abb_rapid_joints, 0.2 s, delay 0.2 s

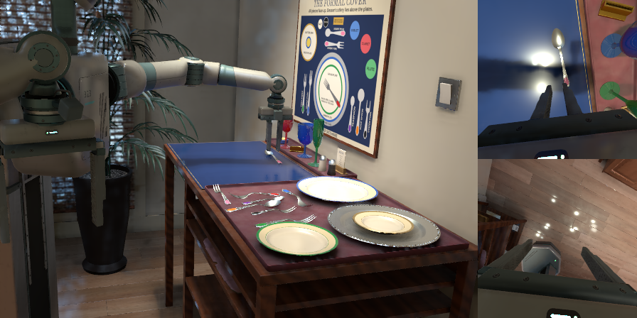R joints 109 105 -79 130 -74 115 -102, 274 -550 222, 0 0 -100, -77 -64 0, 128. L joints 96 70 -105 63 96 -83 101, 575 714 66, 0 1 -100, 94 34 0, 28. Torso joints 655. Base. Camera 625 -1240 532, -9 96 -26, 99 11 4
T_ROB_R: MoveAbsJ [108.6,105.4,-79.0,129.8,-74.4,115.1,-102.4], vmax, fine, tool0;
T_ROB_R: g_MoveTo 128.0;
T_ROB_L: MoveAbsJ [96.3,70.1,-104.6,62.6,95.5,-83.1,101.4], vmax, fine, tool0;
T_ROB_L: g_MoveTo 27.6;
Set_torso [655.4];
Set_base [0.0,0.0,0.0];

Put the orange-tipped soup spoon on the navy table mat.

T_ROB_R: MoveAbsJ [108.5,105.4,-79.1,129.8,-74.5,114.9,-102.5], vmax, fine, tool0;
T_ROB_L: MoveAbsJ [99.1,72.2,-103.7,89.0,92.9,-84.9,104.1], vmax, fine, tool0;
Set_base [-0.1,0.1,0.0];
